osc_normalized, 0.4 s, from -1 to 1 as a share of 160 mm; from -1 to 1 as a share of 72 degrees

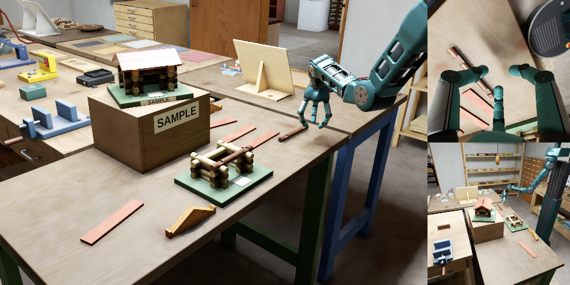R 488 -263 77, -1 1 -100, -46 89 1, 42, tips 0 -30 152, 26 15 152, -25 15 152. Base. Camera -140 984 648, 60 -67 -44, -74 -67 1

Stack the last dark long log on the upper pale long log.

[-0.005, -0.016, -0.111, 0.000, 0.000, 0.000, 0.43, 0.000, 0.000, 0.000, 0.000, 0.000, 0.000, 0.000, 0.000, 0.000, 0.000, 0.000, 0.000]
